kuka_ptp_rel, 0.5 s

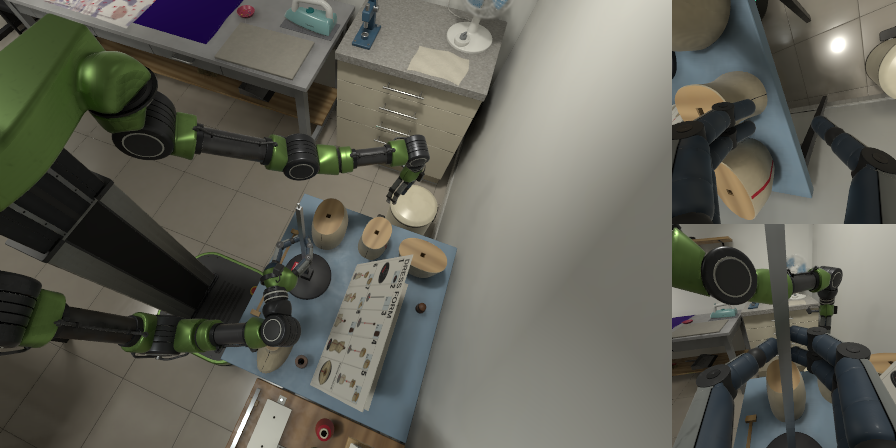R joints -23 16 98 94 -102 26, 462 190 1086, 7 100 -3, 100 -7 0, 6, tips 0 -12 145, 12 11 146, -12 11 146. L joints 32 55 36 -10 -75 -143, 649 556 875, -13 -36 -92, 37 85 -38, 55, tips 0 36 145, 12 -36 146, -12 -36 146. Torso joints 591. Base. Camera 672 -90 1921, -16 39 -91, 92 39 1

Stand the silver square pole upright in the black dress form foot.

R: PTP_REL {A1 0.28, A2 -2.52, A3 -0.39, A4 -0.67, A5 0.03, A6 -4.44}
R: GRIP(0.0)
L: PTP_REL {A1 0.00, A2 -0.03, A3 0.07, A4 0.00, A5 -0.04, A6 -0.01}
L: GRIP(55.3)
